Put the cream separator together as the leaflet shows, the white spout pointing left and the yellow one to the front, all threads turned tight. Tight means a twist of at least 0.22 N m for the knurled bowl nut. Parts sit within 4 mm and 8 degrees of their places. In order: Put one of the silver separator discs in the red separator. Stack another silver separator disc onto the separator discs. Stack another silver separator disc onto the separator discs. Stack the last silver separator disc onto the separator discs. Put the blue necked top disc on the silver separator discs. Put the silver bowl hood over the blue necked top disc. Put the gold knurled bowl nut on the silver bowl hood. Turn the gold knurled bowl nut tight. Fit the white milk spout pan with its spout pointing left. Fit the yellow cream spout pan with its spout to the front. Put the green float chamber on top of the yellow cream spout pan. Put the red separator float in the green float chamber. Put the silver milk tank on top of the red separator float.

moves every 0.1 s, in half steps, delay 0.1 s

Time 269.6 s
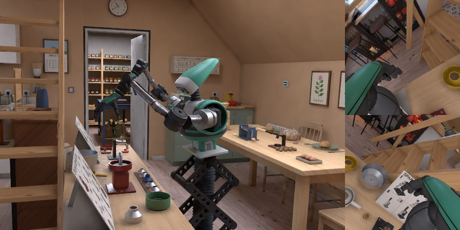C507 R430532787500600500406500466096t515488623i521606624m504606625r487607622l472604602e479532860 L419556675500600500594500533096t515512623i521394624m504394625r487393622l472396602e506552648

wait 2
R500500497497502500500
R501502492493502498500
R502504483489504496500
R503506478484506492500
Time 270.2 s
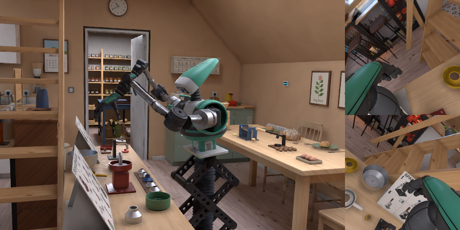C507 R430532785501600497405500467096t515488623i521606624m504606625r487607622l472604602e479532860 L419556675500600500594500533096t515512623i521394624m504394625r487393622l472396602e506552648

R503506472480508490500
R504506466474510490500
R505506461469514486500e504504505
R507506457465516482500e507500505
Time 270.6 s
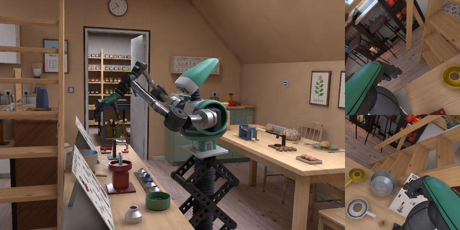C507 R431534778508598480404502474096t515488623i521606624m504606625r487607622l472604602e478533860 L419556675500600500594500533096t515512623i521394624m504394625r487393622l472396602e506552648

R508504453461518477500
R509502450458520472500
R509500447457522468500
R511498446453524463500e500508503
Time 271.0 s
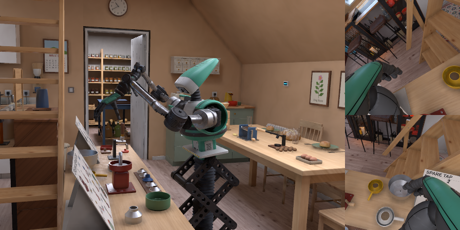C507 R433534766520585451402515485096t515488623i521606624m504606625r487607622l472604602e478534861 L419556675500600500594500533096t515512623i521394624m504394625r487393622l472396602e506552648

R512494444449526458500e504506505
R511488446448528450500e503510508
R508484448447530442500e500508503
R503482452445532437500e501510504
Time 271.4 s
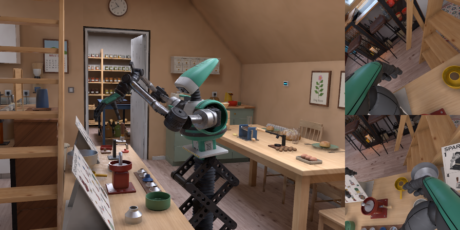C507 R436531753530551420410543494096t515488623i521606624m504606625r487607622l472604602e478535861 L419556675500600500594500533096t515512623i521394624m504394625r487393622l472396602e506552648

R499480457444534429500e502512506
R496478465444534422500e503514508
R491474469444534417500e501512504
R486474476444532409500e501512504
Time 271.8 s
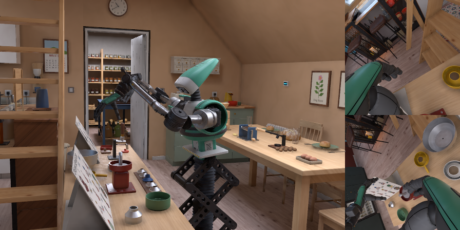C507 R435525743520498402443581487096t515488623i521606624m504606625r487607622l472604602e478537862 L419556675500600500594500533096t515512623i521394624m504394625r487393622l472396602e506552648

R481474482440530402500e502514506
R474470490437530394500e502514506
R470468498434526387500e505508506
R468462508425522379500
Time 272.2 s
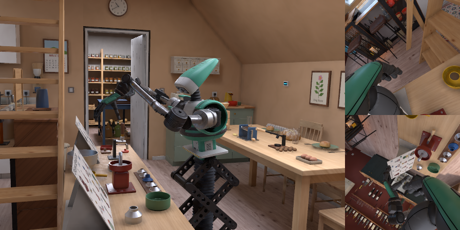C507 R428517740478455414505588453096t515488623i521606624m504606625r487607622l472604602e479540863 L419556675500600500594500533096t515512623i521394624m504394625r487393622l472396602e506552648

R466458519418520374500
R465460527419518378500
R468468533423516390500
R473480537430516402500e507506505
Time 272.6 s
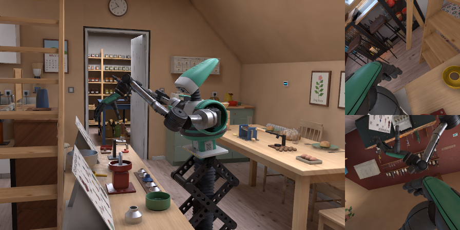C507 R419509746423460450547518414096t515488623i521606624m504606625r487607622l472604602e480541864 L419556675500600500594500533096t515512623i521394624m504394625r487393622l472396602e506552648

R476498537441518409500e507504505
R478520533450518414500e508500507
R481536530458518418500e505500503
R481550528468520424500
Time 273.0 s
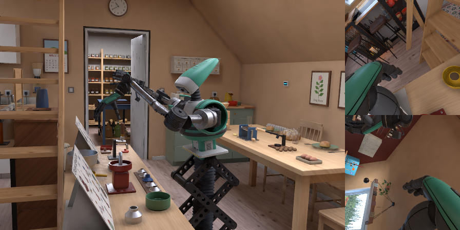C507 R412512754404504471524454415096t515488623i521606624m504606625r487607622l472604602e481541865 L419556675500600500594500533096t515512623i521394624m504394625r487393622l472396602e507552648

R486560524477522429500
R489562524485522433500
R493560526492522435500
R495552529496524437500
